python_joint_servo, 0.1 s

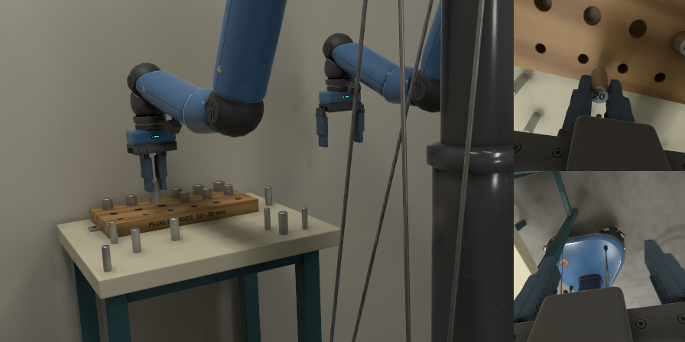R joints -4 17 96 0 -113 4, 526 -182 140, 0 0 -100, 0 -100 0, 94. L joints 11 16 89 0 -105 -6, 521 303 94, 0 0 -100, 10 -100 0, 19. Torso joints 807. Base. Camera -715 649 358, 89 -42 -19, -44 -90 -5
right.servo_j([-0.075, 0.291, 1.678, -0.001, -1.969, 0.075])
right.gripper.move(0.094)
left.servo_j([0.193, 0.271, 1.558, -0.004, -1.830, -0.098])
left.gripper.move(0.019)
torso.move(0.807)
base.move(0.000, 0.000, 0.000)

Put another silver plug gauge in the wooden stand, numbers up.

right.servo_j([-0.074, 0.291, 1.679, 0.000, -1.969, 0.074])
left.servo_j([0.140, 0.369, 1.404, -0.004, -1.774, -0.080])
left.gripper.move(0.000)
